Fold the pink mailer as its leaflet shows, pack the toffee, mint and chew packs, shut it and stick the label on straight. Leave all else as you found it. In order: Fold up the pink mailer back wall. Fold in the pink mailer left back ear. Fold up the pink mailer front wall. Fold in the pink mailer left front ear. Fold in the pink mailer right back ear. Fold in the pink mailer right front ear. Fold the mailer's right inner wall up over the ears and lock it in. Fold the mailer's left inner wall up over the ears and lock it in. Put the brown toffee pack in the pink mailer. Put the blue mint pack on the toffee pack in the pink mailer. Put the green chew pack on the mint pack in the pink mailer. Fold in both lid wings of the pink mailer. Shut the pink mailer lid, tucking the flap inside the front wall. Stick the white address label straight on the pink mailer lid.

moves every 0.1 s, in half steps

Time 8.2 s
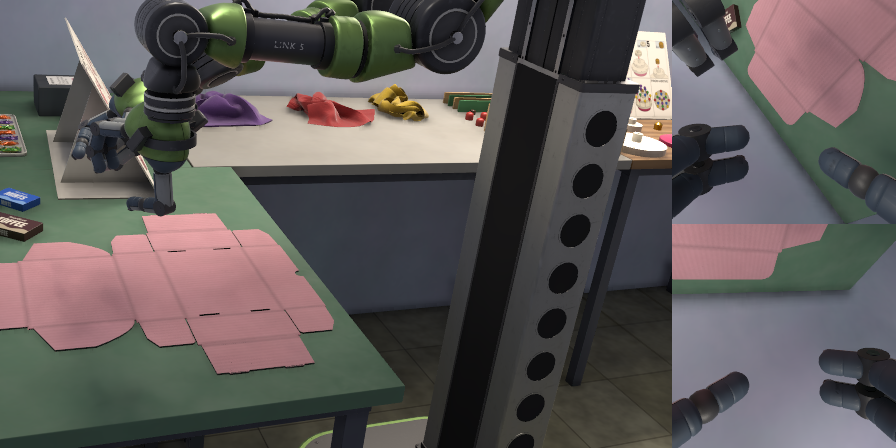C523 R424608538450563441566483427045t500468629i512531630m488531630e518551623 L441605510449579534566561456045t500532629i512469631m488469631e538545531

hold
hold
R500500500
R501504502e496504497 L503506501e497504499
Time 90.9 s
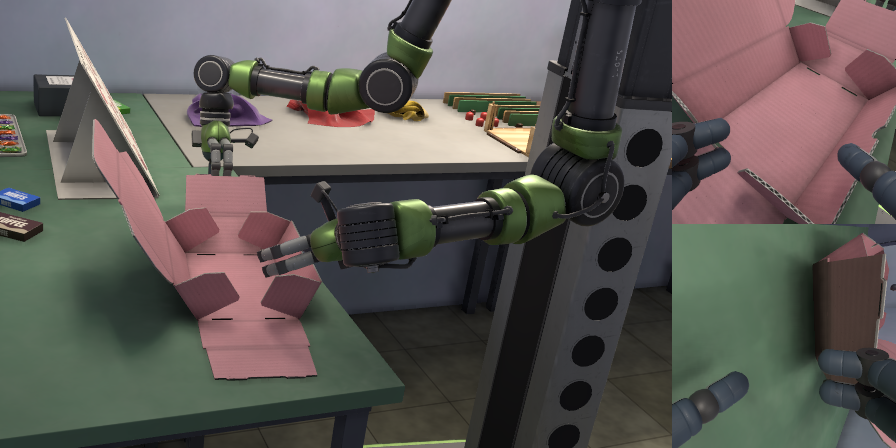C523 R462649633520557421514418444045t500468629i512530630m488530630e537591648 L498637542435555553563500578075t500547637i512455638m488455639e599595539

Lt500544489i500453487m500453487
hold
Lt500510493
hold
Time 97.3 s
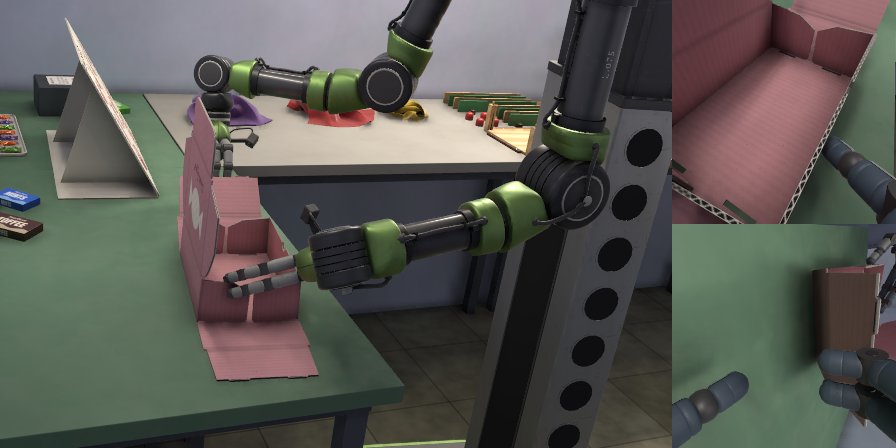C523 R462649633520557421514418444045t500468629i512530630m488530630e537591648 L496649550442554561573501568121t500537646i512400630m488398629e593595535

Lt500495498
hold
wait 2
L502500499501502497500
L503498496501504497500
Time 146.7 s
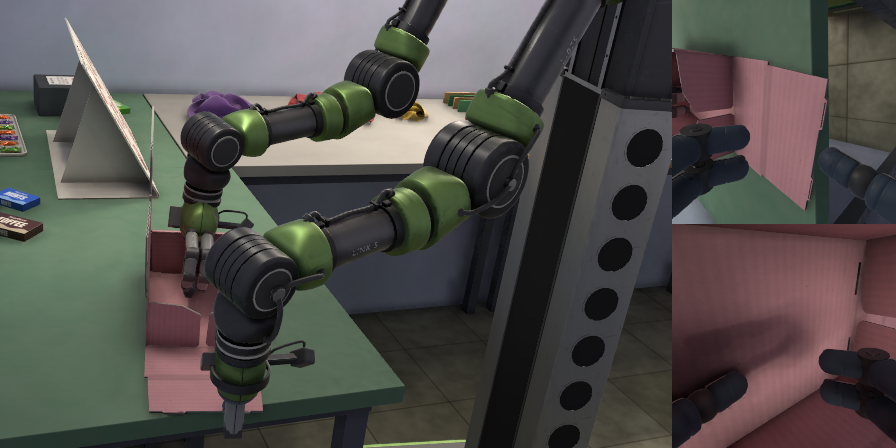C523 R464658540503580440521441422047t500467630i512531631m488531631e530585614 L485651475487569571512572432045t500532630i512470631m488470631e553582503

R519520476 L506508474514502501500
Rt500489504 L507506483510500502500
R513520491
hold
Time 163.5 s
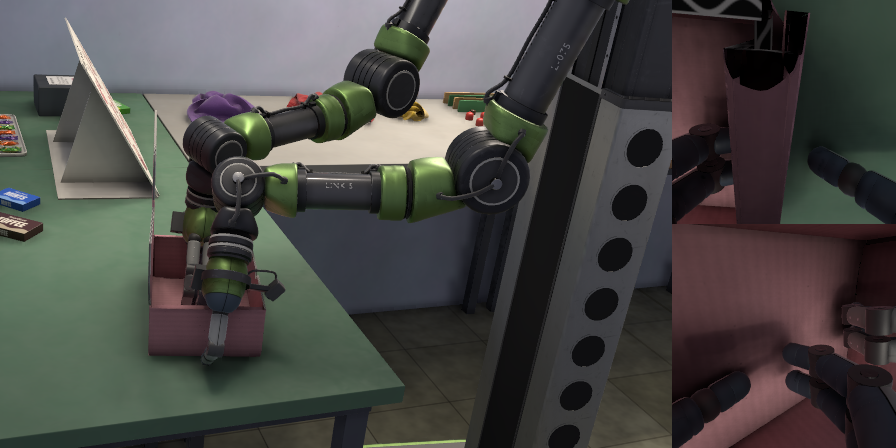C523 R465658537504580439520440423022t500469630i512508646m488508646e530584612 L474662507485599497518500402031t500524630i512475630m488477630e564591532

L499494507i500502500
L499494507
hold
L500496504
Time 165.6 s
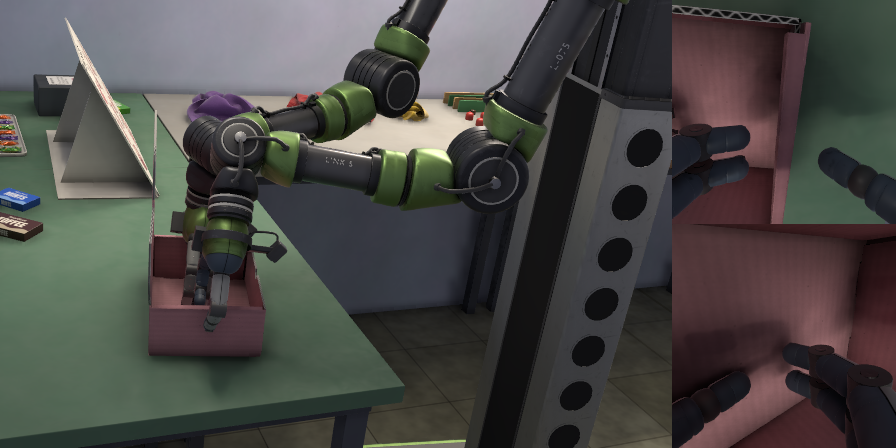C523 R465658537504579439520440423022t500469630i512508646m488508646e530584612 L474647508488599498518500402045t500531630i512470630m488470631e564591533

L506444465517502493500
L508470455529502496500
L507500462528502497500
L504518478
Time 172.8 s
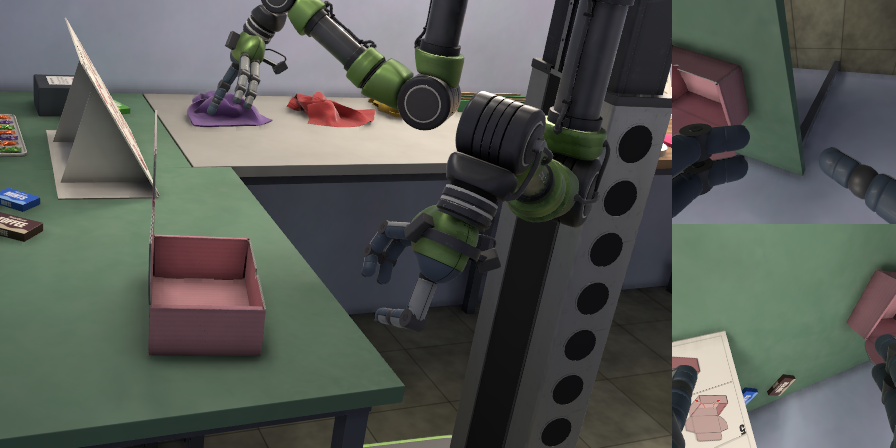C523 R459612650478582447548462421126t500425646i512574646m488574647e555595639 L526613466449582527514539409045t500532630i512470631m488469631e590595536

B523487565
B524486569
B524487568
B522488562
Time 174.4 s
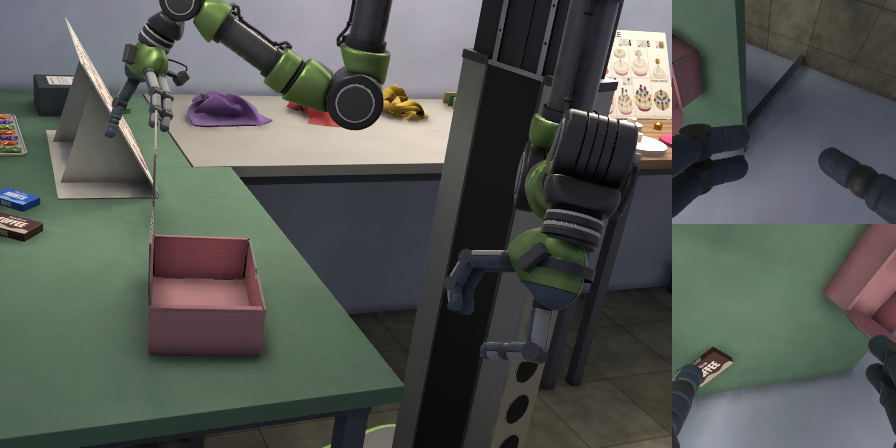C523 R425615607497584445572464440122t500430646i512569647m488569647e521595627 L550613454443582510541539417045t500532630i512470631m488469631e590595540

R390556473545466503500t500501500i500499500m500499500
R372566464557458506500t500504501i500496501m500496501
R364568462565454506500t500510502i500492501m500492501
R366570461566452508500t500499499i500501499m500502499
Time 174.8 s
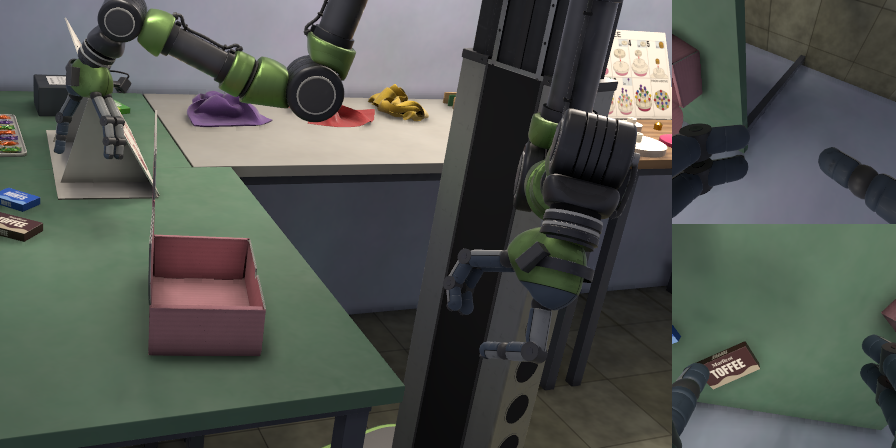C523 R404627603505597475585483450112t500436647i512564648m488564648e502593624 L549613454444582510541539417045t500532630i512470631m488469631e590595540

R368568462563452507500i500503499m500503499
R385560467556458506500
R403550472545466508500
R431538480528478505500
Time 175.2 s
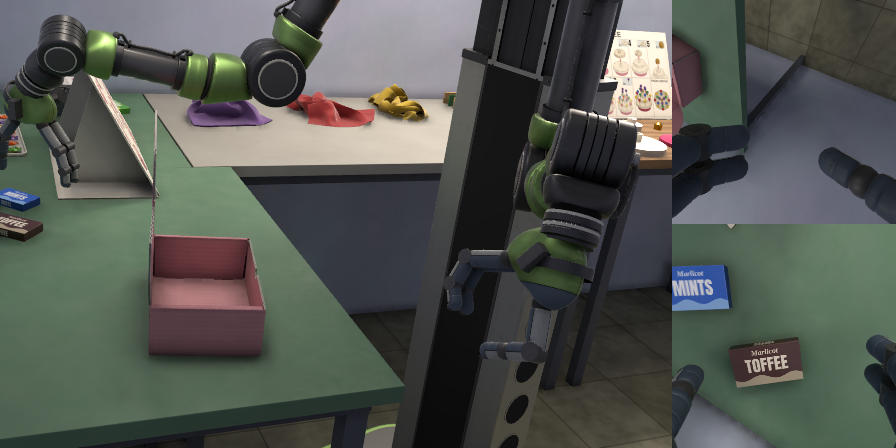C523 R387636598505600504594496467121t500430645i512568647m488568647e483586615 L550613454444582510541539417045t500532630i512470631m488469631e590595540

R452526487
R473514496
hold
R498502501501500502500
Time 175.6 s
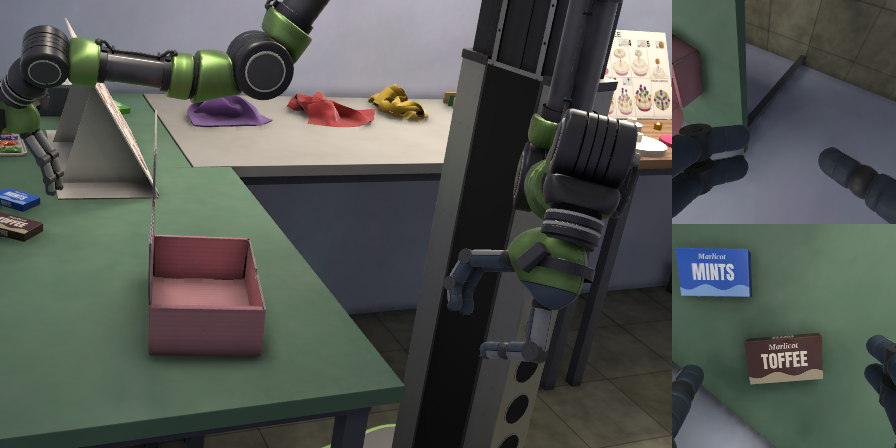C523 R380640597504599510596499472121t500430645i512568647m488568647e478583613 L550613454443582510541539417045t500532630i512470631m488469631e590595540

hold
hold
hold
R496524488t500505500i500495500m500496500
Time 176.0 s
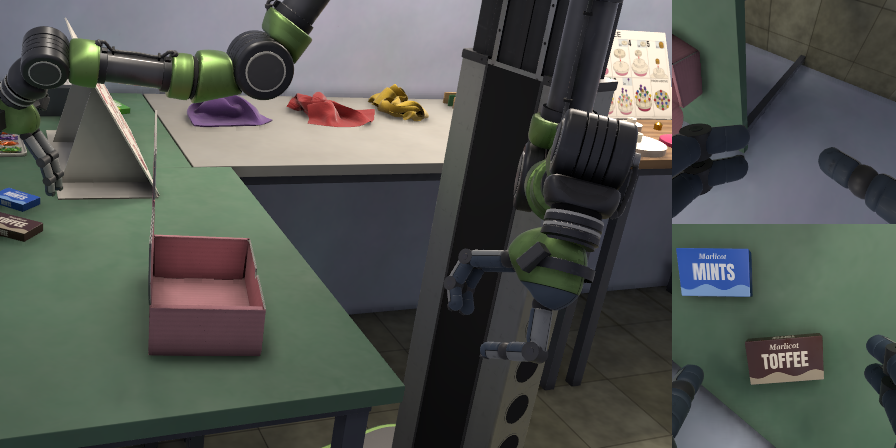C523 R380640597503599510596500472121t500430645i512568647m488568647e478583612 L550613454444582510541539417045t500532630i512470631m488469631e590595540

R491550480
R490570473500502500500t500505500i500495500m500496500
R491576475t500505500i500496500m500496500
R495568482t500505500i500496500m500496500
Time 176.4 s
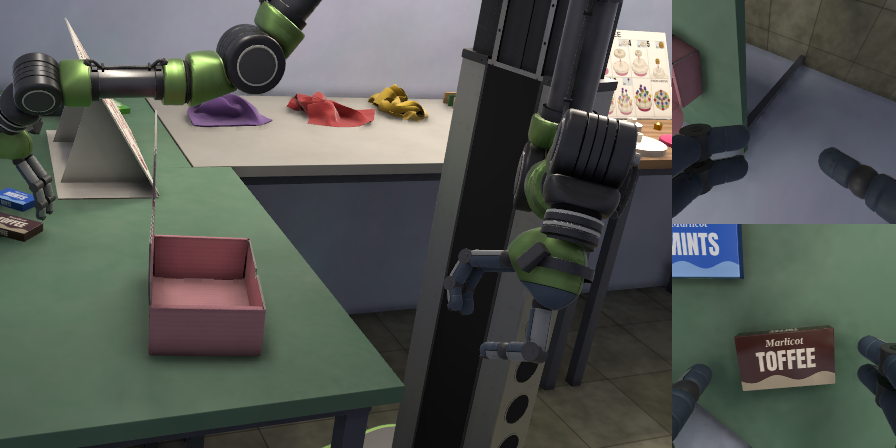C523 R378652592504599510596499471107t500438645i512561647m488562647e474580610 L550613454444582510541539417045t500532630i512470631m488469631e590595540

R500556491t500505500i500496500m500496500
R501538497t500505500i500495500m500496500
R502526499t500505500i500495500m500496500
Rt500505500i500495500m500496500
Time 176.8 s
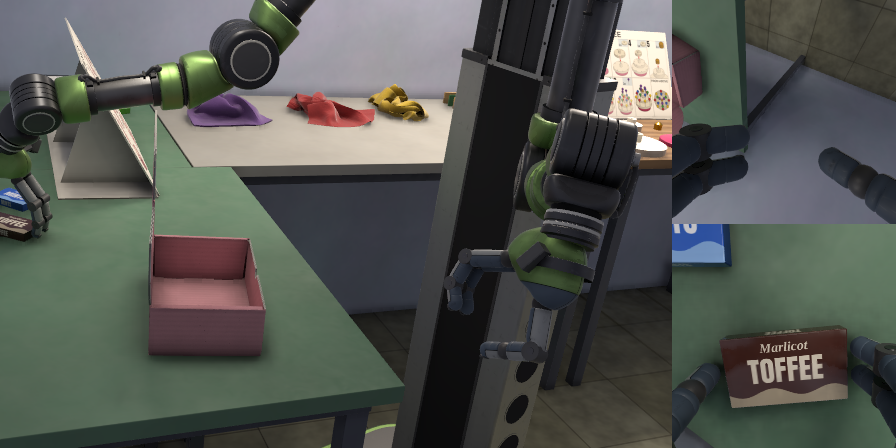C523 R378658592504599510596499471096t500444645i512556647m488558647e471578609 L550613454443582510541539417045t500532630i512470631m488469631e590595540

Rt500505500i500495500m500496500
Rt500505500i500495500m500496500
Rt500505500i500495500m500496500
Rt500501500i500499500m500496500
Ri500501500m500496500
Rt500501500i500499500m500500499
Rt500507500i500495500m500497500
R501486502t500513500i500490500m500493500
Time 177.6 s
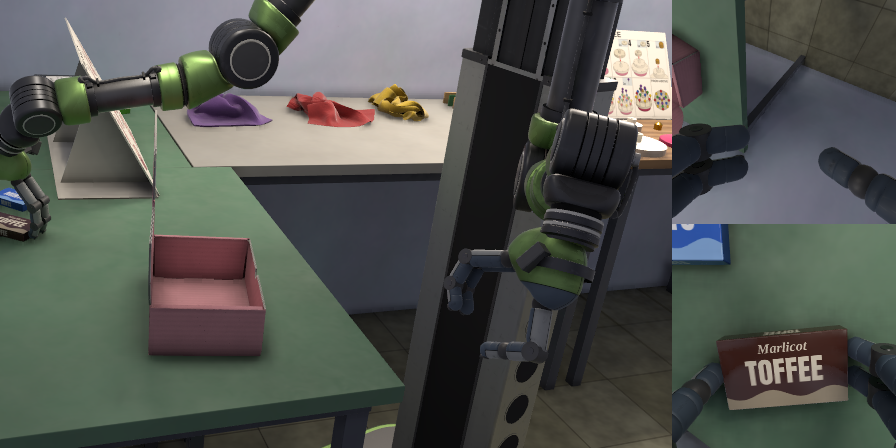C523 R378659592503599510596500471087t500448645i512552646m488553646e471578609 L550613454444582510541539417045t500532630i512470631m488469631e590595540

R501460502t500516500i500488501m500489501
R508426507
R522394515500504500500t500515499i500486500m500487500
R550390534501514497500m500487500
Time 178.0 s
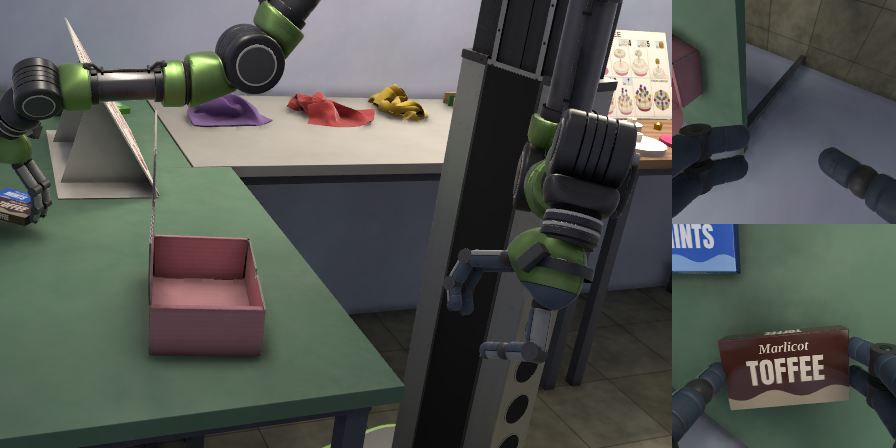C523 R378652592503599510596500470085t500450645i512552647m488552647e475580610 L550613454444582510541539417045t500532630i512470631m488469631e590595540

R581406559505528493500
R605430578506542490500
R617446587508550489500
R623452590506554490500
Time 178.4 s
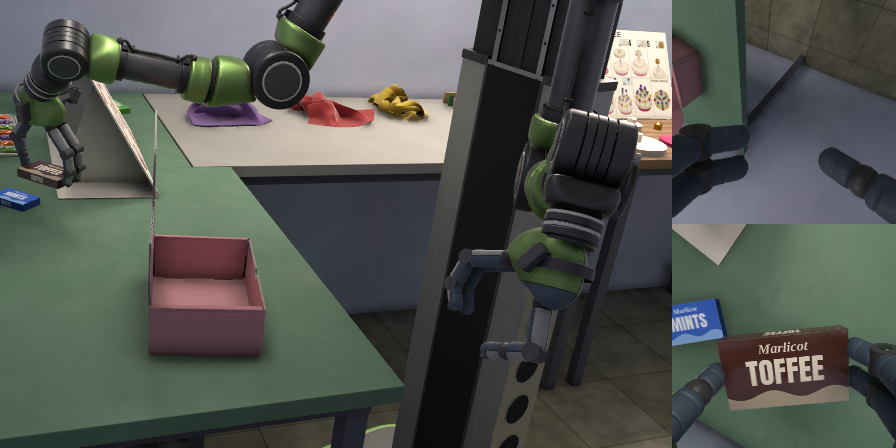C523 R394636603509599511588498452085t500450645i512552647m488552646e486587615 L550613454443582510541539417045t500532630i512470631m488469631e590595540

R627456589505554493500
R631462566505548493500
R637470527505538493500
R641480484504522491500
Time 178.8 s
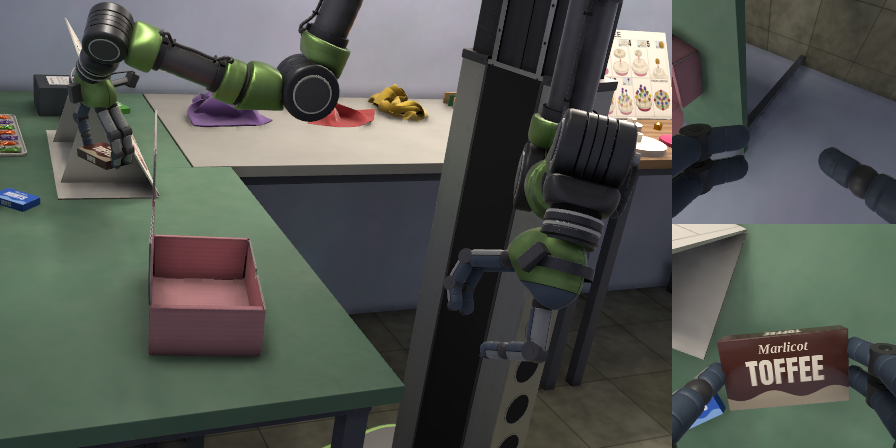C523 R412630614514598510573496432085t500450645i512552647m488552646e500592620 L550613454444582510541539417045t500532630i512470631m488469631e590595540

R640490448504510491500
R638496426502500492500
R637498417502492492500
R636500416501484493500
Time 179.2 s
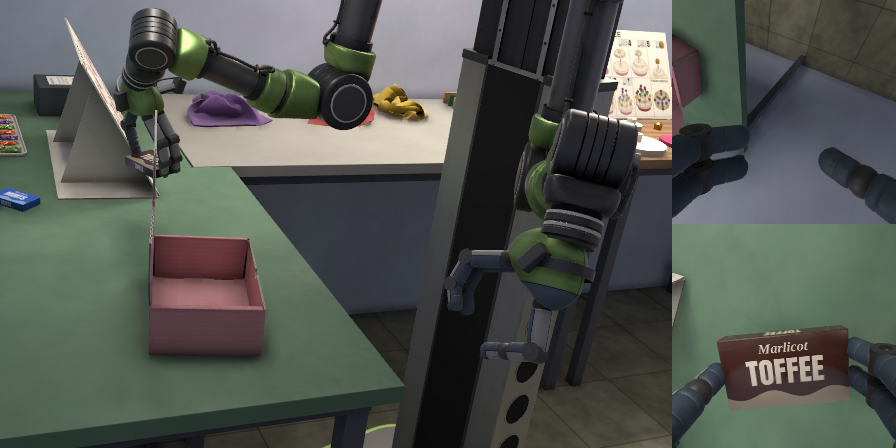C523 R438628604519598511569495428085t500450645i512552647m488552646e514595623 L550613454444582510541539418045t500532630i512470631m488469631e590595540

R636500416502478495500
R636500416499470498500
R638500415496460502500
R638500415493452504500
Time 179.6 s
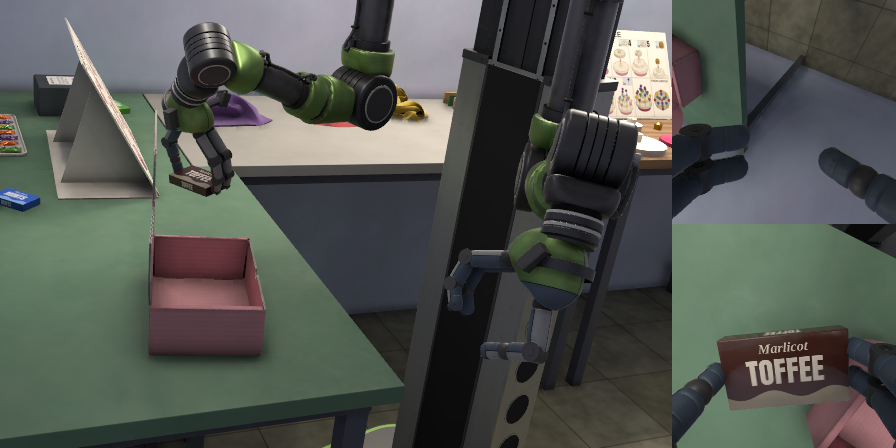C523 R457628591518597514578495438085t500450645i512552647m488552646e524595629 L550613454444582510541539417045t500532630i512470631m488469631e590595540

R638500415491448505500
R623500407491450505500
R596502396489458506500
R549502381489474506500
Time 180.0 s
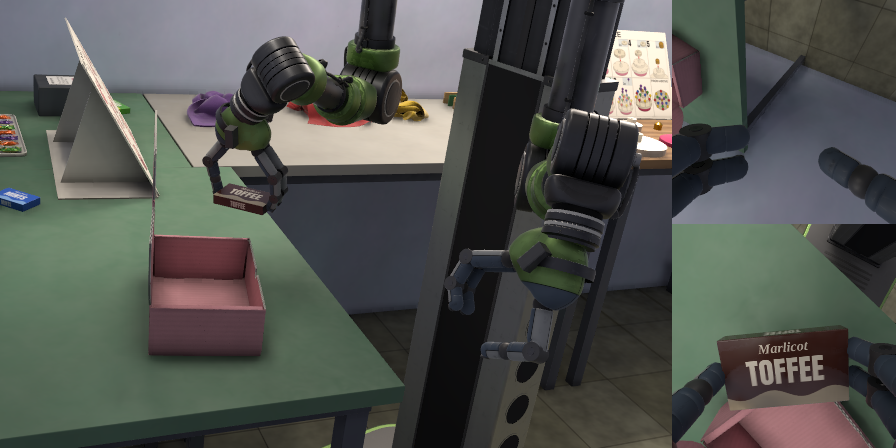C523 R480628574509598515594497465085t500450645i512552647m488552646e526595635 L550613454443582510541539417045t500532630i512470631m488469631e590595540

R495504371489494506500
R451504365492508506500
R427502364495514507500
R427520376497512506500
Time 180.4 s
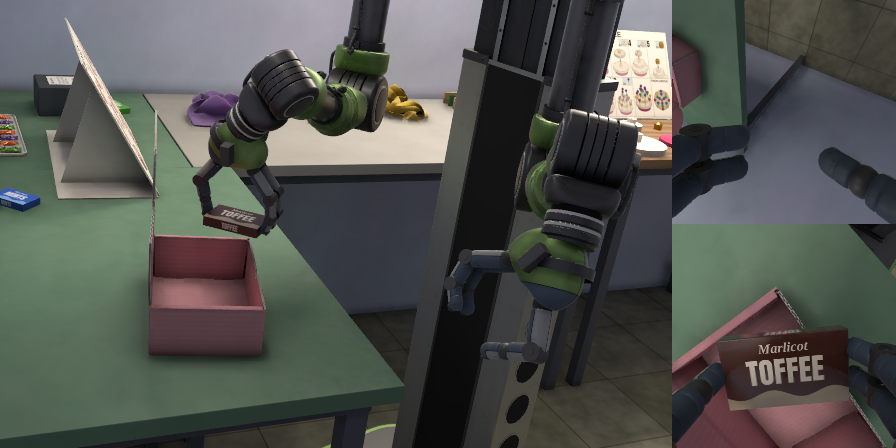C523 R476629552505599511594499466085t500450645i512552647m488552646e519595618 L550613454444582510541539417045t500532630i512470631m488469631e590595540

R439552399
R458584430
R478602464
R492602486
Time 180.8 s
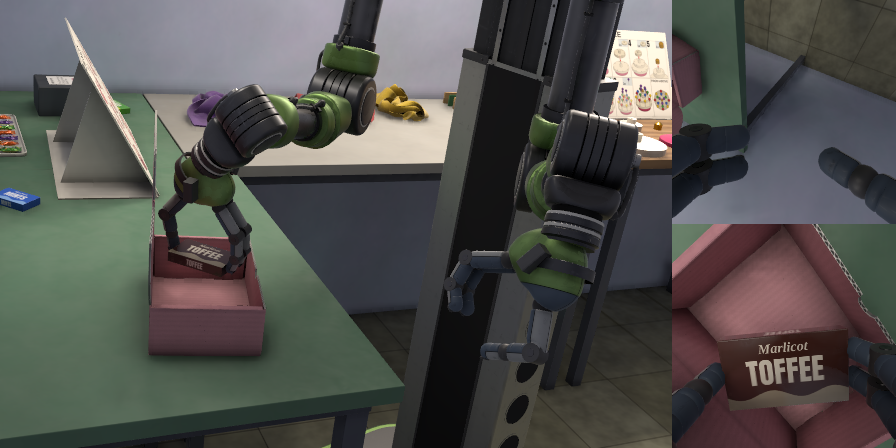C523 R467640538504599511593500463085t500450645i512552647m488552646e514592605 L550613454443582510541539418045t500532630i512470631m488469631e590595540

R499592498
R502576504
R502560504
R502544504
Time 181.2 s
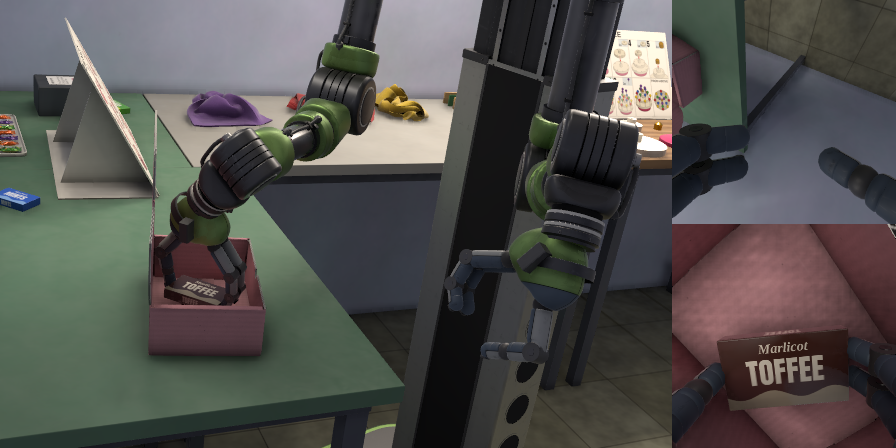C523 R467654537504599510593500463085t500450645i512552647m488552646e514592605 L550613454443582510541539418045t500532630i512470631m488469631e590595540

R501530502
R501516502
hold
R501502502
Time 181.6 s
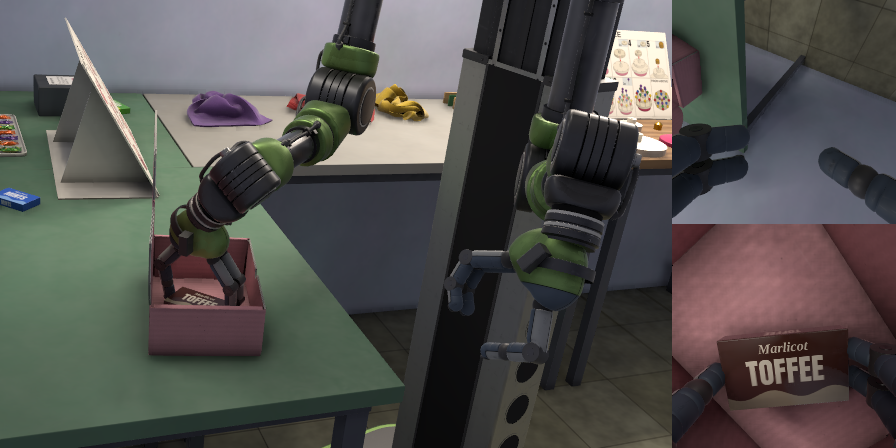C523 R467658537504599510593500463085t500450645i512552647m488552646e514592605 L550613454443582510541539418045t500532630i512470631m488469631e590595540

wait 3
Ri500488500m500489500
Rt500507500i500494500m500495500
Rt500499500i500501500m500501500
Rt500498500i500501500m500501500
Rt500497500i500503500m500503500
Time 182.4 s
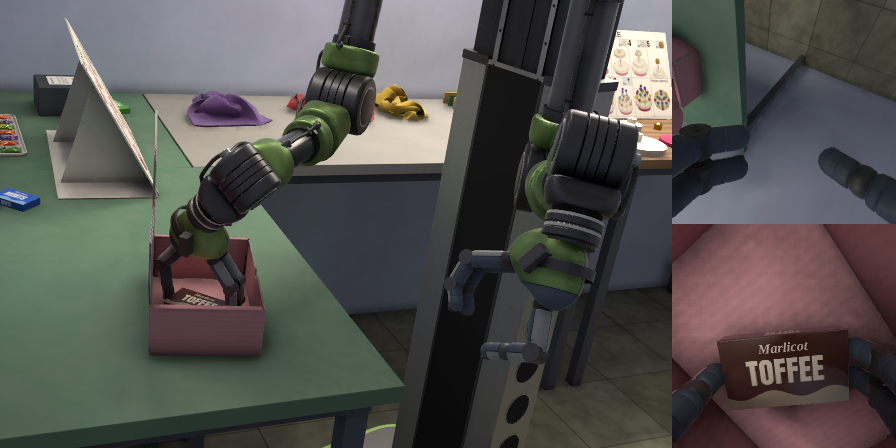C523 R467658537504599510593500463088t500448645i512553646m488553646e514592605 L550613454443582510541539418045t500532630i512470631m488469631e590595540

Rt500497500i500504500m500504500
Rt500490500i500508500m500508500
Ri500506500m500506500
hold
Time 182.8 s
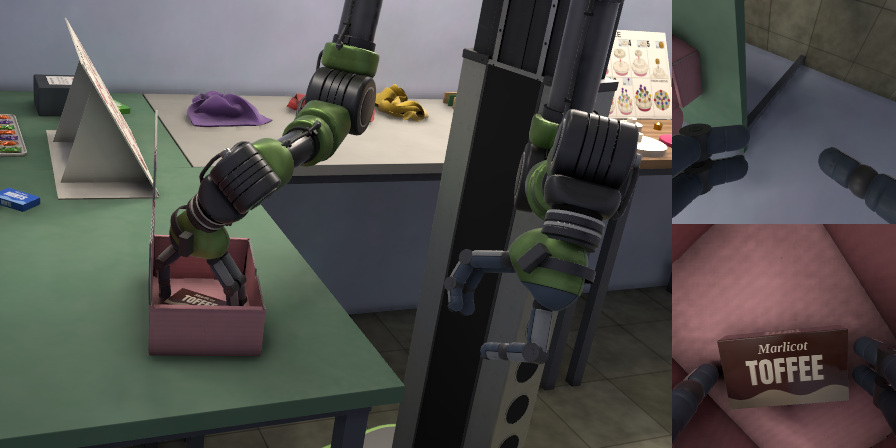C523 R467658537504599510593500463103t500440645i512560647m488560647e514592605 L550613454443582510541539418045t500532630i512470631m488469631e590595540

Rt500498500
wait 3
R501496502
R501492502
R499476503
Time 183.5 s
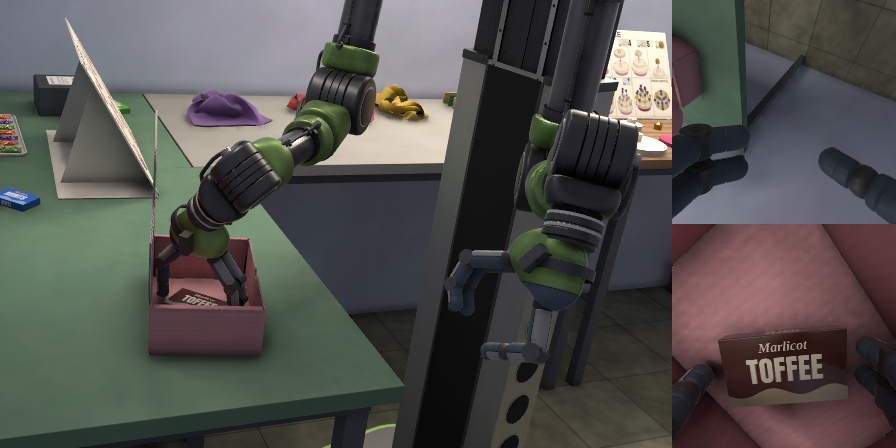C523 R467657537504599510593500463106t500438645i512561647m488561647e514592605 L550613454443582510541539418045t500532630i512470631m488469631e590595540

R499454503
R499422503
R501392502
R501376502
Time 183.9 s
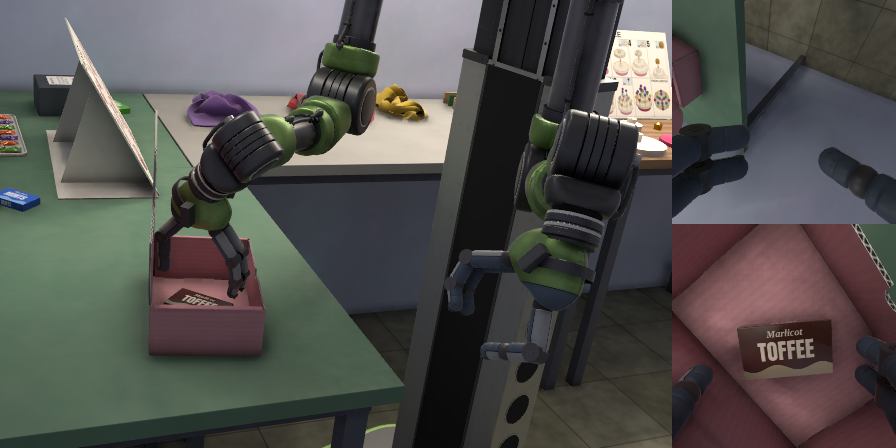C523 R467644537504599510593500463106t500438645i512561647m488561647e514592606 L550613454443582510541539418045t500532630i512470631m488469631e590595540

R501374502
R513402529
R532444573
R551482616
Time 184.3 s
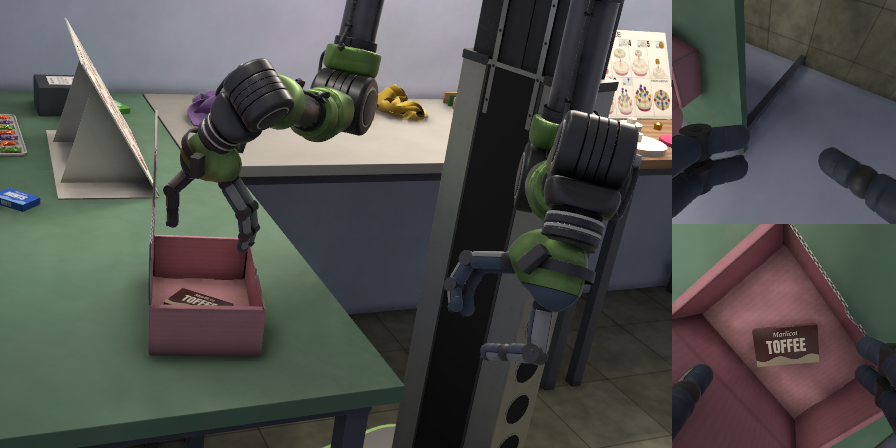C523 R469630541504599509593500463106t500438645i512561647m488561647e515593608 L550613454443582510541539418045t500532630i512470631m488469631e590595540

R562502641
R557508653
R543510656
R502514648
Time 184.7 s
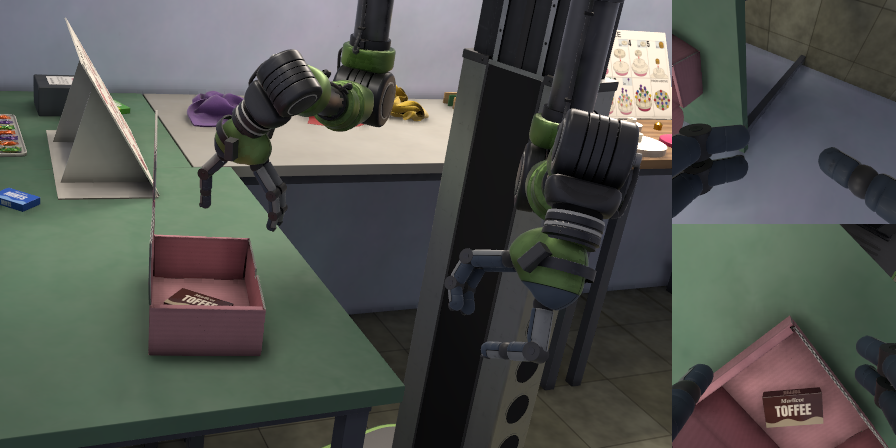C523 R478631568504600509593500463106t500438645i512561647m488561647e524595631 L550613454443582510541539417045t500532630i512470631m488469631e590595540

R451516633502502499500
R407518615
R379518601
R367518590
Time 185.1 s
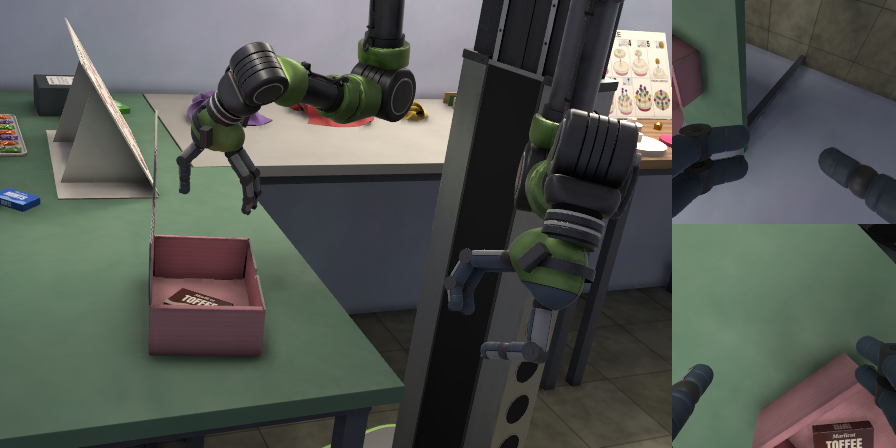C523 R464634587505599509593499462106t500438645i512561647m488561647e533594640 L550613454443582510541539417045t500532630i512470631m488469631e590595540

R358518583
R350514571
R344512561
R338510548
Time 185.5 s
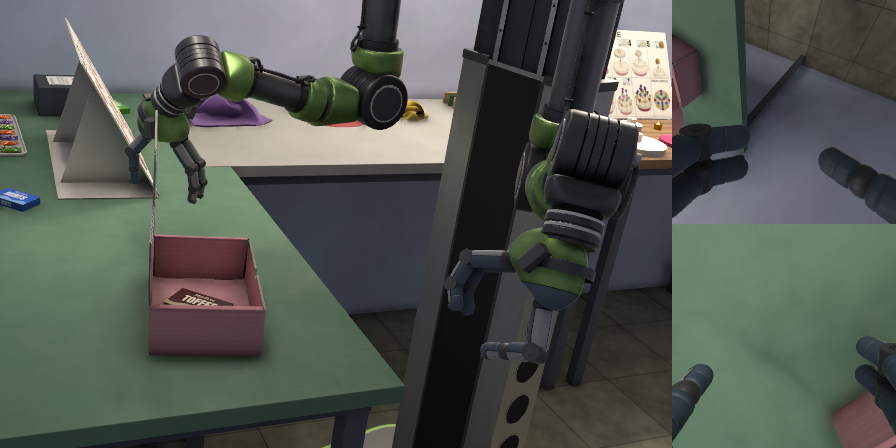C523 R439636599505599509593499462106t500438645i512561647m488561647e528595630 L550613454443582510541539417045t500532630i512470631m488469631e590595540

R336508540
R335506536
R335506534
R337506539
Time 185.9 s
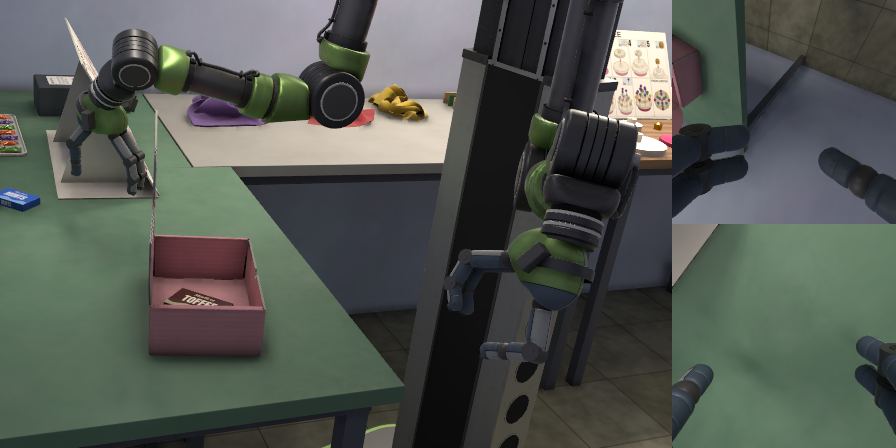C523 R412638605505599510593499462106t500438645i512561647m488561647e509594622 L550613454443582510541539417045t500532630i512470631m488469631e590595540

R339504547499500503500
R345504563
R353506577
R369506582
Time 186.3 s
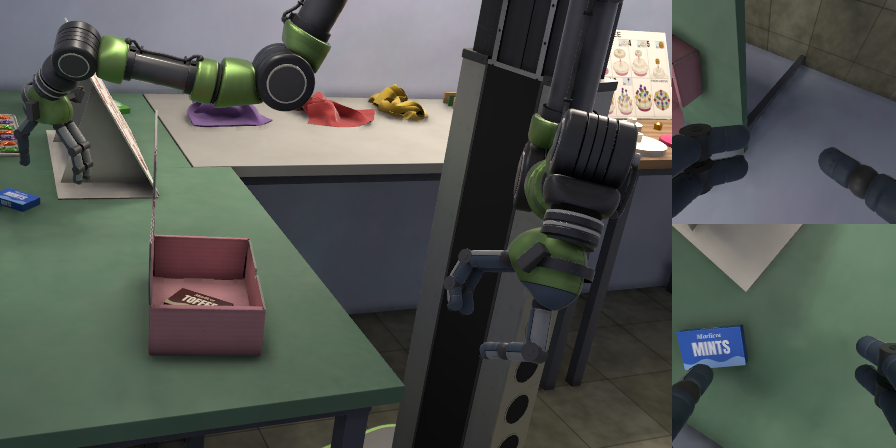C523 R387640615505599509592499462106t500438645i512561647m488561647e488588619 L550613454443582510541539417045t500532630i512470631m488469631e590595540

R390504575
R417502561
R439500544
R462498527
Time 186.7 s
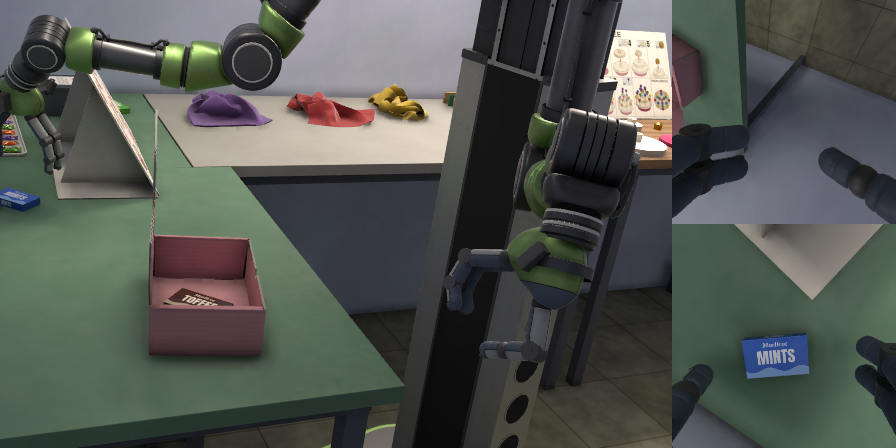C523 R374641624505599509593499462106t500438645i512561647m488561647e474581622 L550613454444582510541539417045t500532630i512470631m488469631e590595540

hold
hold
hold
R502502499t500502500i500499500m500499500
R497524490t500506500i500495500m500495500
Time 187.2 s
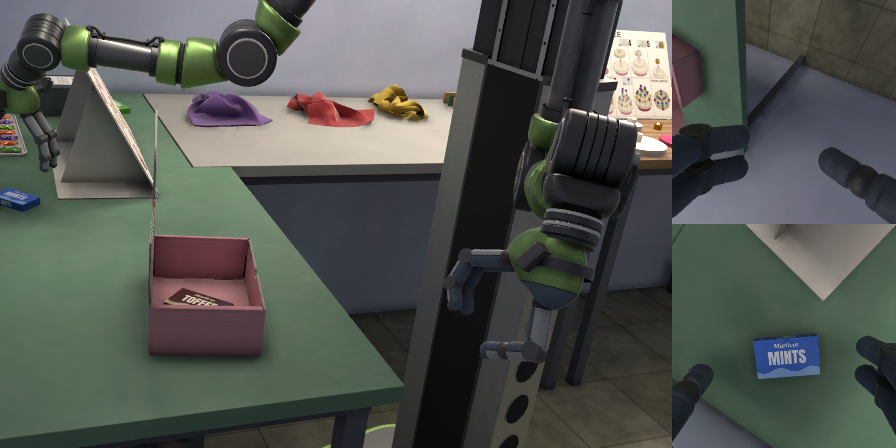C523 R372641626504599509593500462106t500438645i512561647m488561647e472580622 L550613454444582510541539417045t500532630i512470631m488469631e590595540

R492548481t500506500
R490568478t500506500i500495500m500495500
R491572480t500506500i500495500m500495500
R495566487t500506500i500495500m500495500
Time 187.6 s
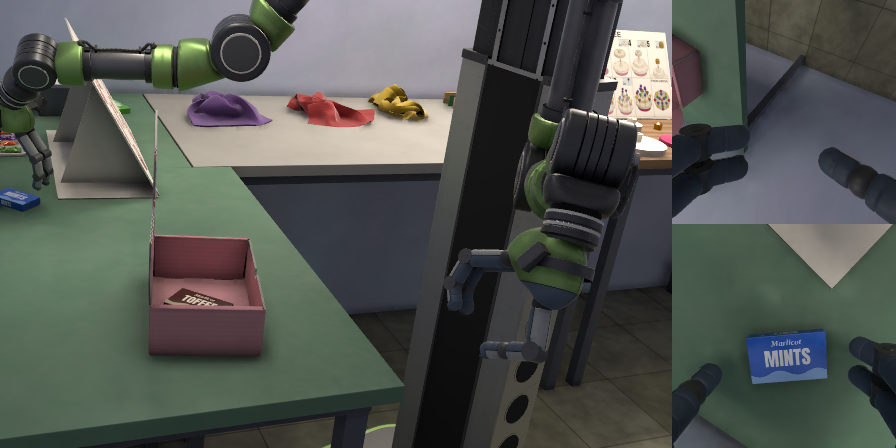C523 R370651623505599510592499462092t500446645i512555646m488555646e468578621 L550613454444582510541539417045t500532630i512470631m488469631e590595540

R498552492t500506500i500495500m500494500
R501536497t500506500i500495500m500494500
R502522499t500506500i500495500m500494500
R502512499t500506500i500495500m500494500
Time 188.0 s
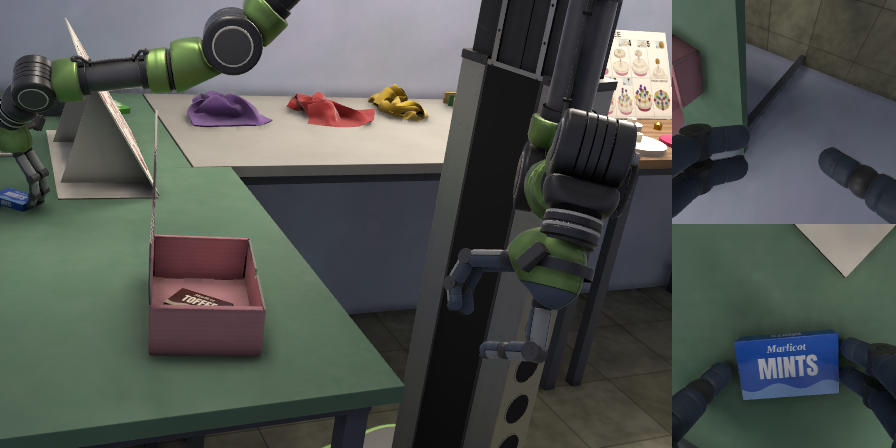C523 R369658622504599509593500462079t500453645i512549646m488548646e465575620 L550613454444582510541539417045t500532630i512470631m488469631e590595540

Rt500506500i500495500m500495500
Rt500506500i500495500m500495500
Rt500501500i500499500m500499500
R503498501500502500500t500506500i500496500m500495500
Rt500511499i500492500m500491500
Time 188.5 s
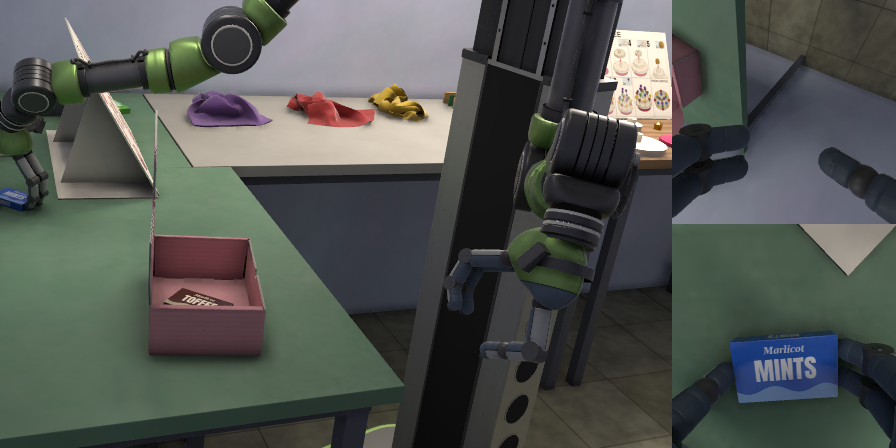C523 R369659622504599509592500462072t500457645i512546646m488545646e465575620 L550613454444582510541539417045t500532630i512470631m488469631e590595540

Rt500515499i500489500m500488500
hold
R504484500t500515498i500488499m500488499
R506460499
R523434488
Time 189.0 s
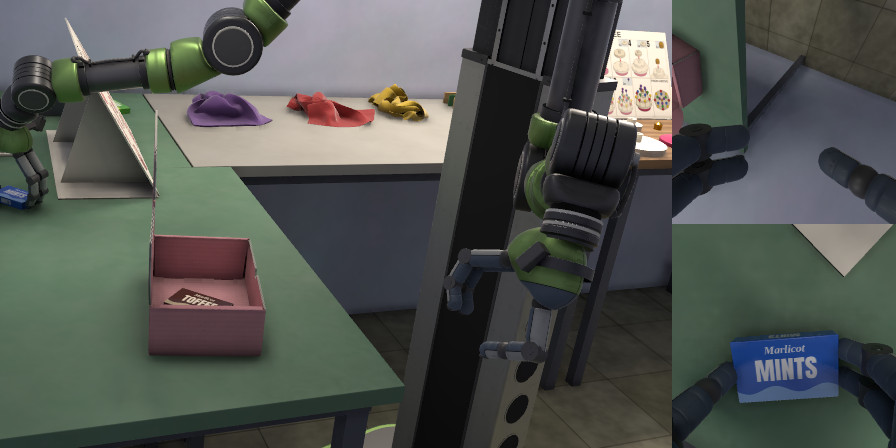C523 R370657622504599509592500461070t500458645i512545647m488545647e466576620 L550613454444582510541539417045t500532630i512470631m488469631e590595540

R551414473
R586416454
R612428438500498500500
R631446432
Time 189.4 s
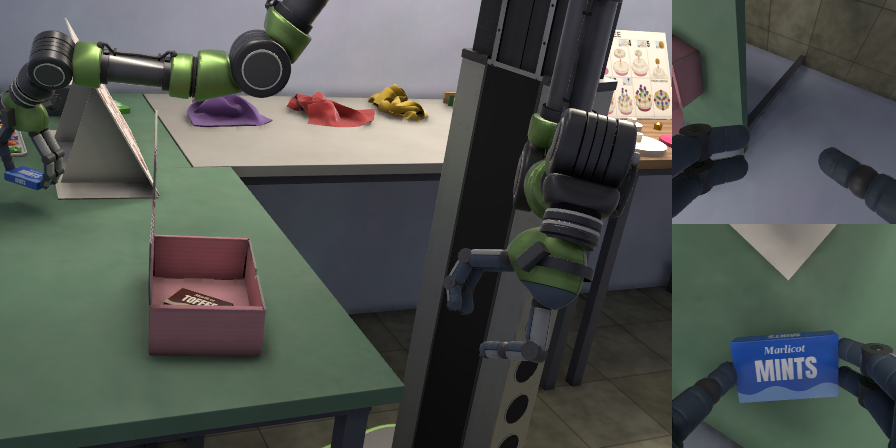C523 R381644615503600509592500462070t500458645i512545646m488545646e480585619 L550613454444582510541539417045t500532630i512470631m488469631e590595540

R642460435
R648470446
R655480458
R658486470
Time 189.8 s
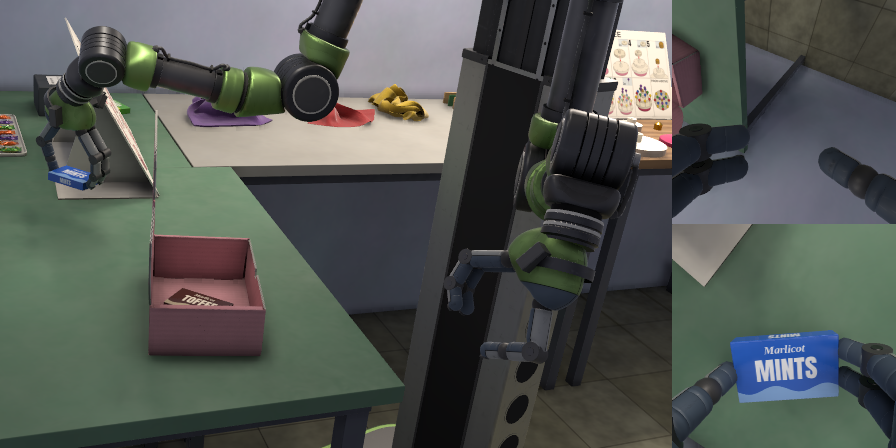C523 R404638605503599510593501462070t500458645i512545646m488545646e501592620 L550613454444582510541539417045t500532630i512470631m488469631e590595540

R660490478501498497500
R661492479
R661492479
R659490476
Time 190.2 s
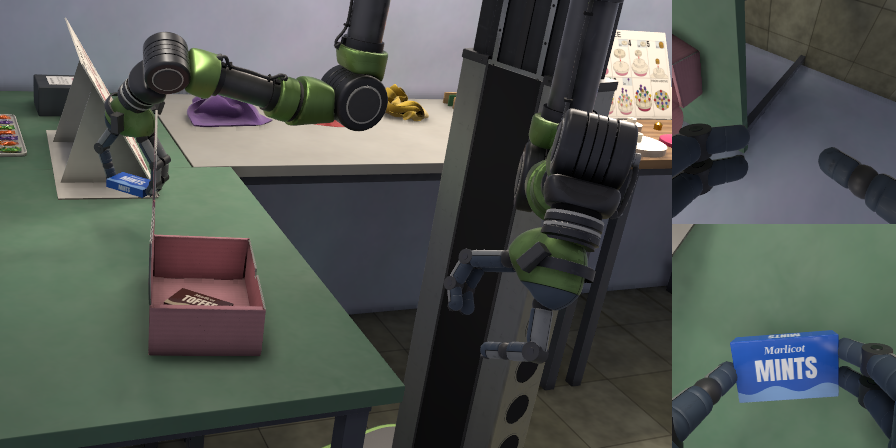C523 R431637601503599510593501463070t500458645i512545646m488545646e522595626 L550613454444582510541539417045t500532630i512470631m488469631e590595540

R657490466
R652488453499498498500
R647486440
R642484431
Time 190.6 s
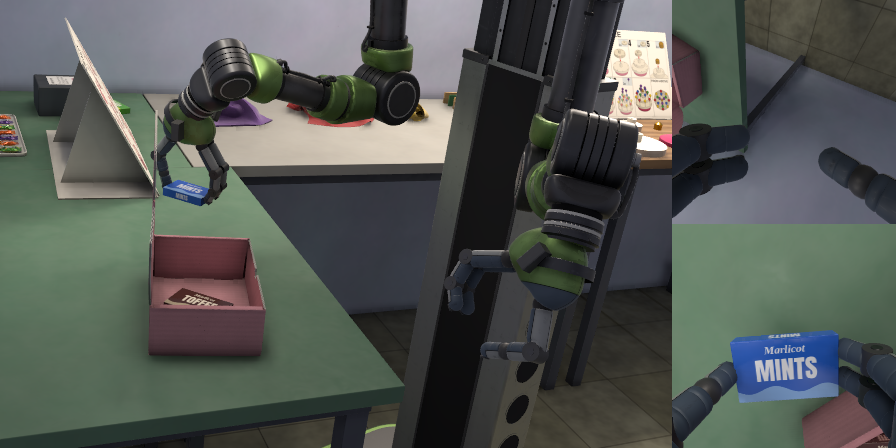C523 R456635594503599510593501464070t500458645i512545646m488545646e535594637 L550613454443582510541539417045t500532630i512470631m488469631e590595540

R639482425
R629482415
R611482402
R570484385
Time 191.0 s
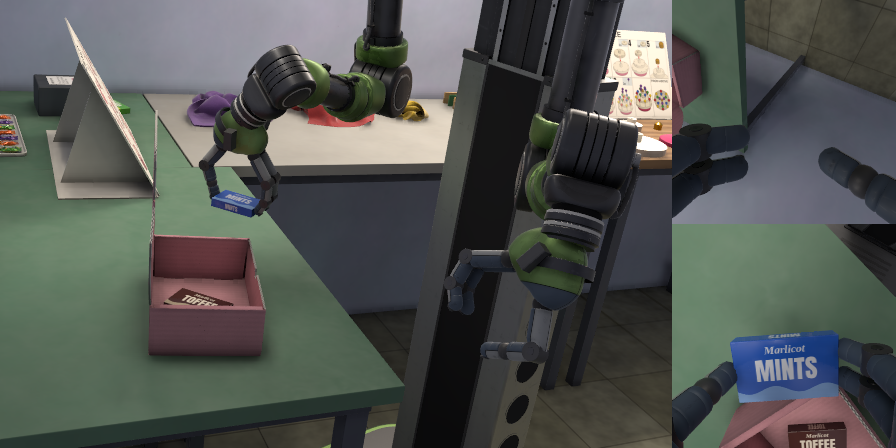C523 R477632580503599510593501464070t500458645i512545646m488545646e531593643 L550613454444582510541539417045t500532630i512470631m488469631e590595540

R517488371499498498500
R470490359
R443490356
R436500360
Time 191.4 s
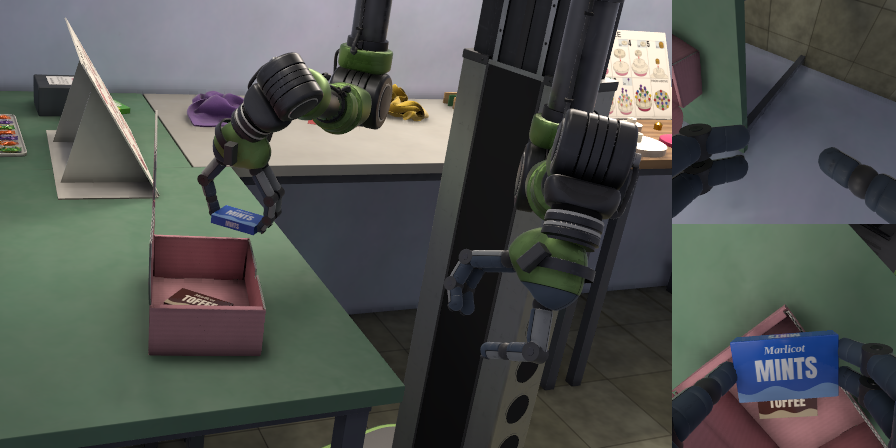C523 R476630558503599510594501465070t500458645i512545646m488545646e521595624 L550613454444582510541539417045t500532630i512470631m488469631e590595540

R436516368
R451544395
R470572435
R488588473
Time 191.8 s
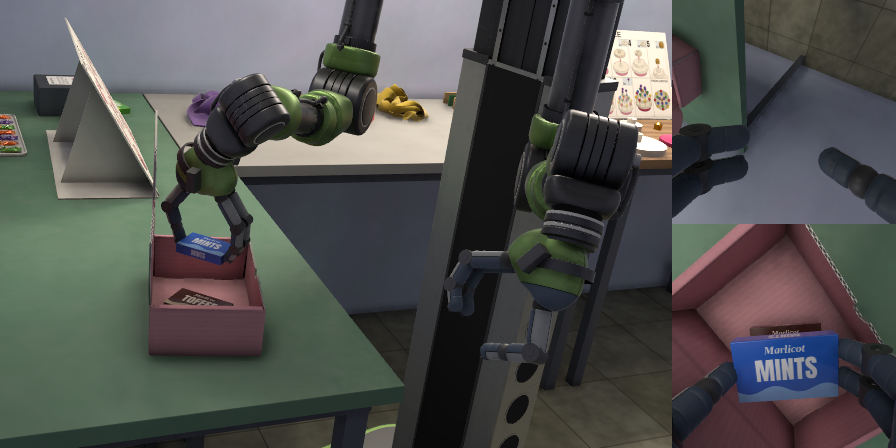C523 R467636539504599511594500465070t500458645i512545646m488545646e514592606 L550613454444582510541539418045t500532630i512470631m488469631e590595540

R497588495
R501574502
R501560502
R501544502
